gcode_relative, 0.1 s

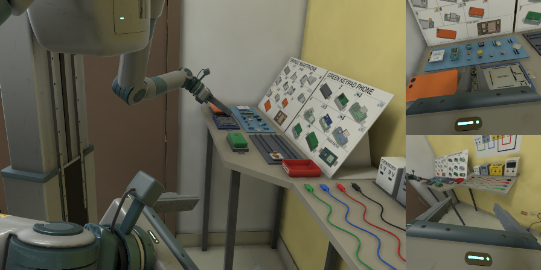R 408 -354 165, 41 85 -34, 77 -52 -36, 128. L 227 789 36, 76 28 -59, 35 -94 0, 16. Base. Camera 478 -790 470, -21 92 -33, 97 24 4

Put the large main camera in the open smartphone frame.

T2 G91 G1 X0.0 Y0.0 Z0.0 A0.0 B0.0 C0.0 S14.2
